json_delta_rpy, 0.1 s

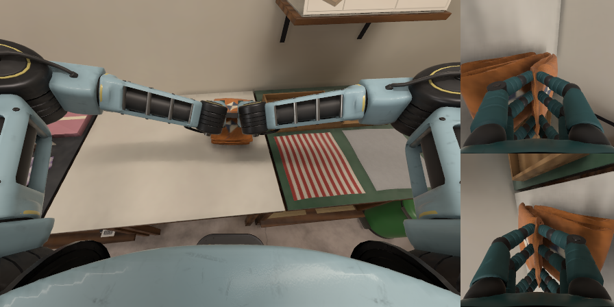R 561 -55 108, 77 0 -64, -64 0 -77, 1, tips 20 -9 132, 19 8 129, -19 7 129, -19 -9 132. L 562 46 108, 76 0 -65, 65 1 76, 0, tips 18 5 130, 19 -11 130, -19 -11 130, -19 6 130. Base. Head 0 57. Camera 124 0 514, 54 0 -84, 0 -100 0

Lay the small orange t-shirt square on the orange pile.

{"right": {"position": {"x": -4.1, "y": 0.0, "z": -2.1}, "grip": 0.00}, "left": {"position": {"x": -4.3, "y": 0.5, "z": -2.6}}}
